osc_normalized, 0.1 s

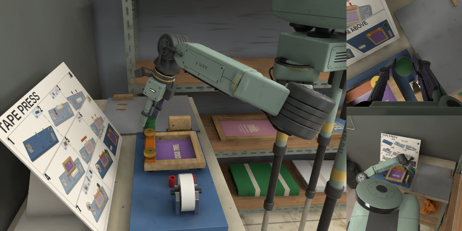R 674 -113 939, 28 -26 -92, -69 -72 0, 40. Base. Camera 864 661 1311, -31 -86 -42, -94 34 0

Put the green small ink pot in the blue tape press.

[0.000, 0.000, -0.010, 0.000, 0.000, 0.000, 0.51, 0.000, 0.000, 0.000]
